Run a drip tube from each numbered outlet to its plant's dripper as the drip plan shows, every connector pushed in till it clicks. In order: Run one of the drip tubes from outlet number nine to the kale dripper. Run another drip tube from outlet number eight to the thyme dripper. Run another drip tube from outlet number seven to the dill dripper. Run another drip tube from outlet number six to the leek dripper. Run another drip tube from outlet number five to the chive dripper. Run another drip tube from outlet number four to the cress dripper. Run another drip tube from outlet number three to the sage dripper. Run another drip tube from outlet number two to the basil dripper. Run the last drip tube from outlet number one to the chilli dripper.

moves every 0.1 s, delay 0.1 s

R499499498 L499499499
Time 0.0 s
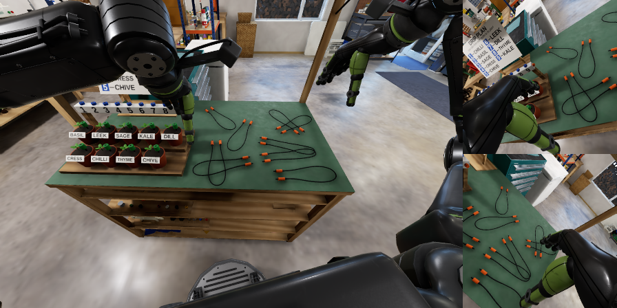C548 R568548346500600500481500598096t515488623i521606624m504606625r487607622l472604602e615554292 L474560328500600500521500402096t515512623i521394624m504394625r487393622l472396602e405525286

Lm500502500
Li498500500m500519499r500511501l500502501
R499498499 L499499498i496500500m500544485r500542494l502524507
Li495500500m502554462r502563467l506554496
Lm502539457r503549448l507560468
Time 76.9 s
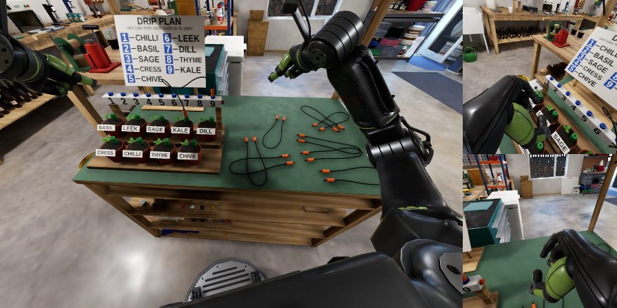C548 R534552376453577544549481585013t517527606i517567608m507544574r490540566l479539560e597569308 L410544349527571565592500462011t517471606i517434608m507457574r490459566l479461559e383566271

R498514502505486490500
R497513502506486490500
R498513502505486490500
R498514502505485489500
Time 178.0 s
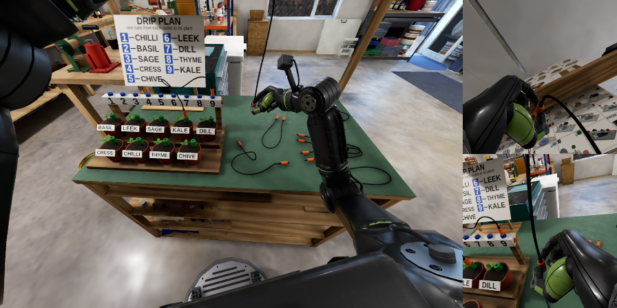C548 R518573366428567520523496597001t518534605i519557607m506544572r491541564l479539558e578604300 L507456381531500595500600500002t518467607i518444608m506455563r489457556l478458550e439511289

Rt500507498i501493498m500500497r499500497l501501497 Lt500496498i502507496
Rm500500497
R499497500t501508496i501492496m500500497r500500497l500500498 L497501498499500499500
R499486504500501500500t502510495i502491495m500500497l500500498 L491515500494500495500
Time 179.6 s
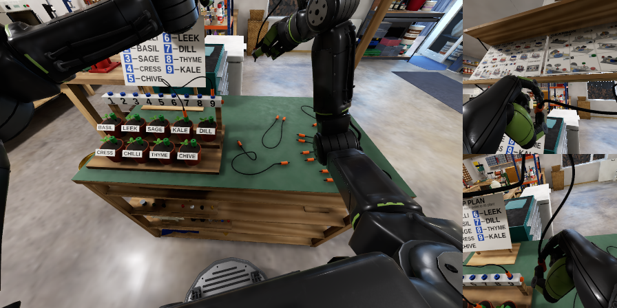C548 R518536382431568527532495595001t517534606i519557608m506545563r490543556l478542551e568574320 L484506386533541585545572448000t516465605i524445607m506455563r489457556l478458550e418525292

R498469511501502500500 L480538503486498489500t503497499i496507496e489516501
R498468511501502500500 L480537503486498489500t503498499i498506496e489516500
R498468511501503500500 L480537503486498489500i500506497e489517500
R498469511501503500500 L480538504486498489500e490517500
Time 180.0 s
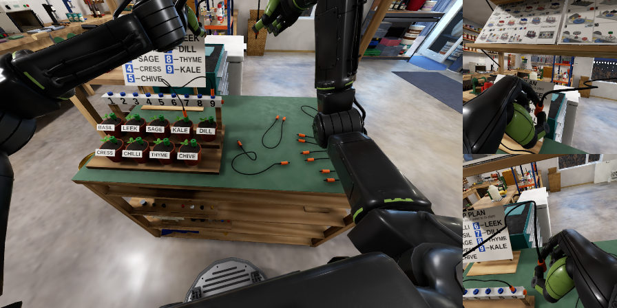C548 R517521389433568529536495593001t517534606i519557608m506545563r490543556l478542551e563557323 L475526388540553575559548435002t519466606i519444608m506455563r489457556l478458550e411534292

R499471510500503500500t501506498i501494497 L480537504486498489500t500497498e490516499
R499482505t501506497i501493496 L481537503486498489500i501506497e491516499
Rt501507497 L480537503486498489500e492515499
R500498499501500500500t501508497i502492496 L481539505486498490500
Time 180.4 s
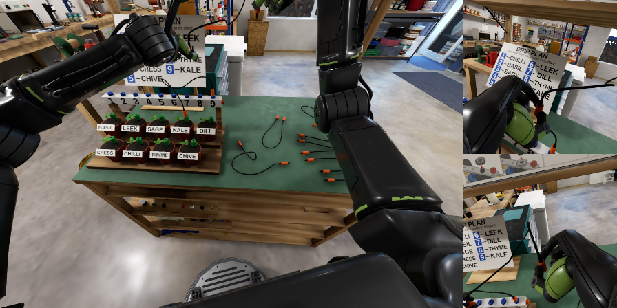C548 R517513392433568530538496592001t517534606i518557608m506545563r490543556l478542551e561549323 L468541390546560566566526430002t519466606i519444608m506455563r489457556l478458550e408540291

L482540506486498490500
L487543508487498490500
Ri501492495 L493544510490498492500
L503537511494499495500e511515508
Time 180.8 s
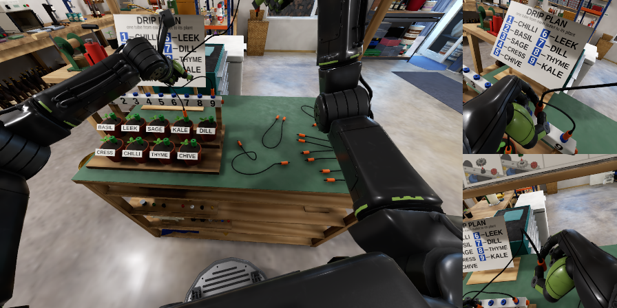C548 R517513392433568531538495592001t517535606i520556608m506545563r490543556l478542551e561549323 L462560393554564554571501429002t519466606i519444608m506455563r489457556l478458550e406548291

L510527511t499495498e514511508
L508514506i501507497e510507506
L503505501e505502502
Rt501504498i500495497 Le502499501
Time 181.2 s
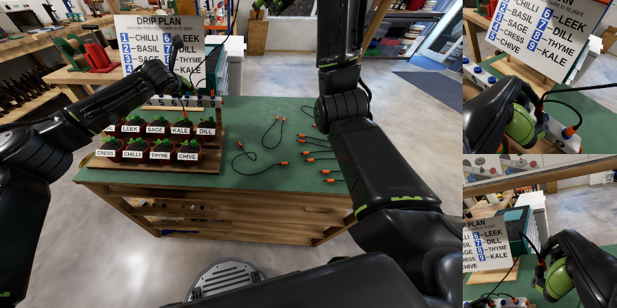C548 R517514392433568531538495592001t517535606i519556608m506545563r490543556l478542551e561550323 L464571397555565552571496430002t518466607i518444608m506455563r489457556l478458550e409554293

hold
hold
Rt501505498
hold
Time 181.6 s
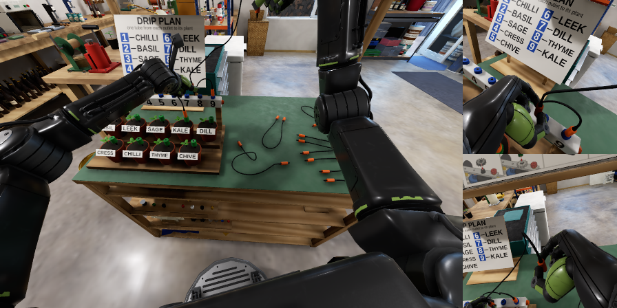C548 R517514392433568531538495592001t517534606i519556608m506545563r490543556l478542551e561549323 L464571397555565553571496430002t518466607i518444608m506455563r489457556l478458550e410553294

hold
hold
Rt501506498
Ri501494497 L502500501501501501500
L507502507502503504500
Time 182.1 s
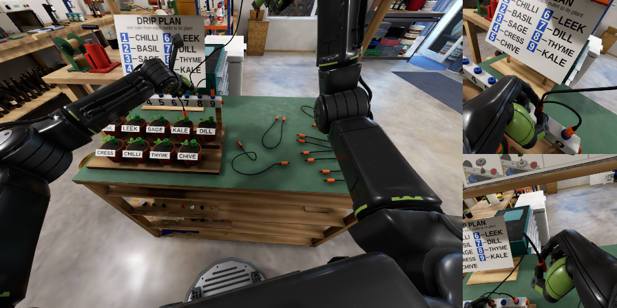C548 R517514392433568531538495592001t518534606i519556608m506545563r490543556l478542551e561549323 L465571397555565553571497429002t518466607i518444608m506455563r489457556l478458550e410553294

L511505510503505506500
Rt501507497 L509507509503504505500
L505508505502503504500
Ri501493496 L501506501
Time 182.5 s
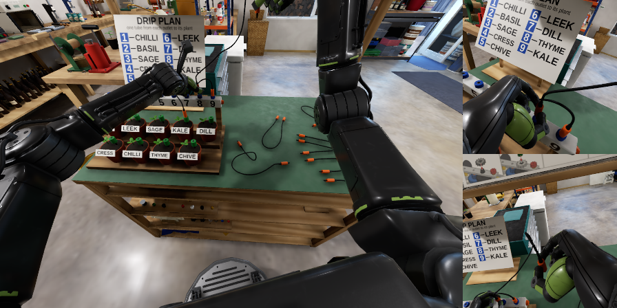C548 R517514392433568531538495592001t518534606i519556608m506545563r490543556l478542551e560549323 L468574401554567552566504425002t518466607i518444608m506455563r489457556l478458550e414554295

L500504499500500500500
L500503498
Rt501508497 L500503498
L499504498
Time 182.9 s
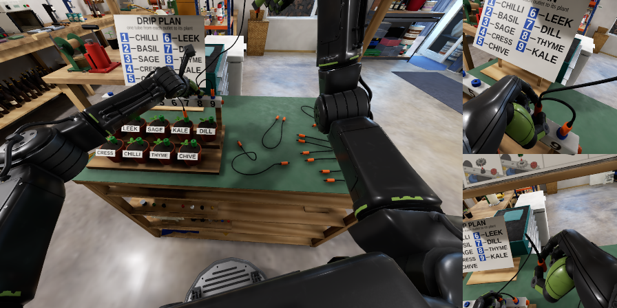C548 R517514392433568531538495592001t518534606i519556608m506545563r490543556l478542551e561549323 L469576402553567551566505425002t518466607i519445608m506455563r489457556l478458550e415555296

L499504499t500494497i501507497
Rt501507497 Lt500493496i502508496l501501501
Lt500492496i502509495
Lt500491496i502510495
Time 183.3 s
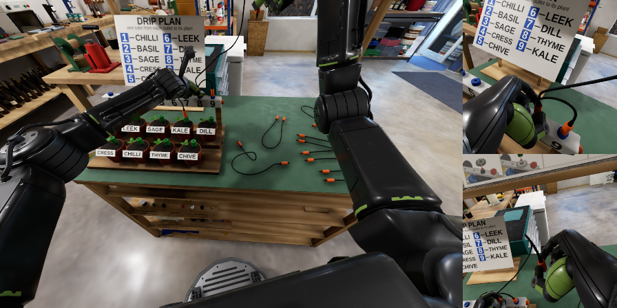C548 R517514392433568531538495592001t517535606i519556608m506545563r490543556l478542551e560549323 L469577402554567551566505425001t518466606i519445608m506455563r489457556l478458551e415556296

Lt500490495i501511494
hold
hold
Lt501491497i499508495
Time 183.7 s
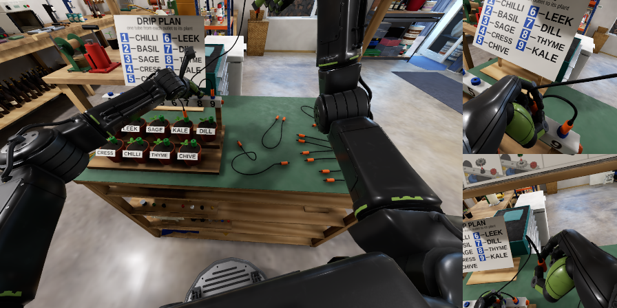C548 R517514392433568531538495592001t517535606i519556608m506545563r490543556l478542551e560549323 L469577402554567551566505425000t519462604i522450606m506455563r489457556l478459551e415556296

Li499507496
L498500498t500492497i500508496
Lt500492497
Lt500491496i501509494
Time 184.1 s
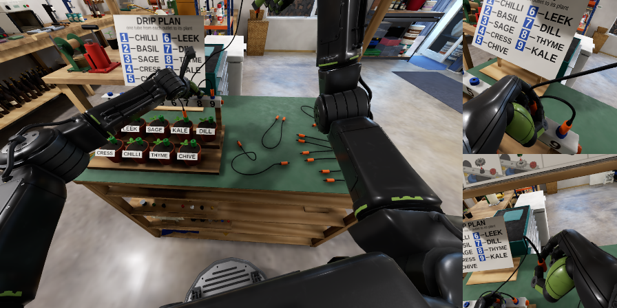C548 R517514392433568531538495592001t517535606i519556608m506545563r490543556l478542551e560549323 L469577402554567551566505425000t519461604i520450607m506455562r489457556l478459551e415556296

hold
Li502510494
hold
hold
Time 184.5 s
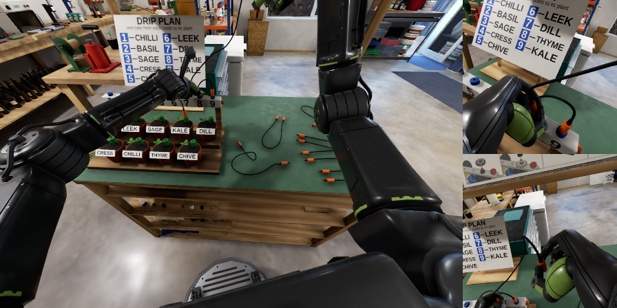C548 R517514392433568531538495592001t517535606i519556608m506545563r490543556l478542551e560549323 L469577402554567551566505425000t518461605i519450607m506455563r489457556l478459551e415556296

Lt501490495i502510493
hold
hold
hold
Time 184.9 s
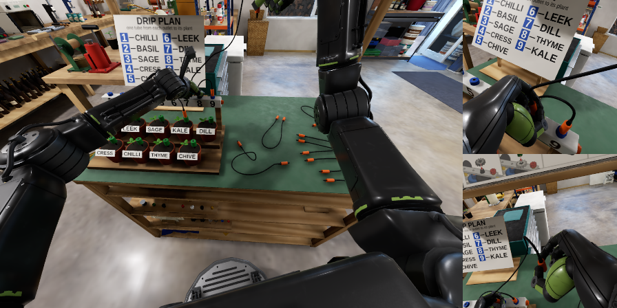C548 R517514392433568531538495592001t517535606i519556608m506545563r490543556l478542551e560549323 L469577402554567551566505425000t518461605i520451607m506455563r489457556l478459551e415556296

hold
L497498498
L497495498
L497493498
L497492498
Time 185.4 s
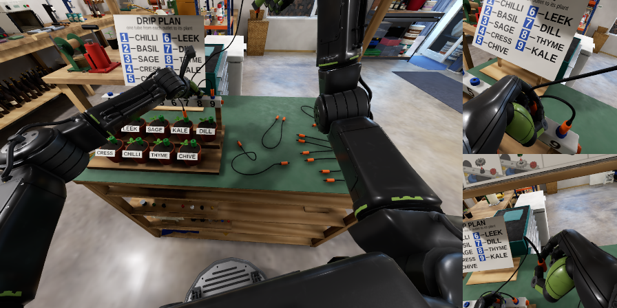C548 R517514392433568531538495592001t517535606i519556608m506545563r490543556l478542551e560549323 L469576401553567551566505425000t518461605i520451607m506455563r489457556l478459551e415556296

Lt500493497i501507495
hold
hold
Lt501492496i501509494
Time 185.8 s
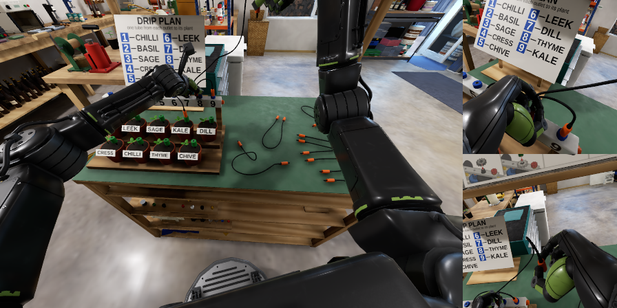C548 R517514392433568531538495592001t517535606i519556608m506545563r490543556l478542551e561549323 L469575401553567551566505425000t518460605i520451607m506455563r489457556l478459551e415555296

Lt501490495i501510493
hold
Li502510493
hold
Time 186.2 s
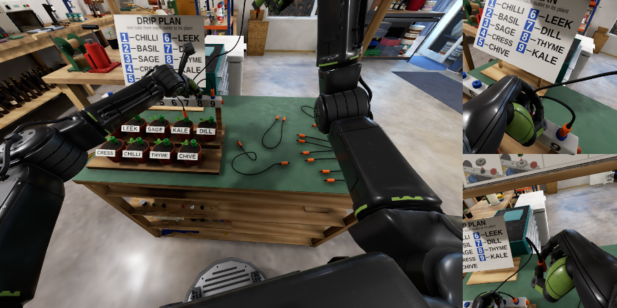C548 R517514392433568531538495592001t517535606i519556608m506545563r490543556l478542551e561549323 L469575401553567551566505425000t518460605i520451608m506455563r489457556l478459551e415555296

hold
hold
hold
hold
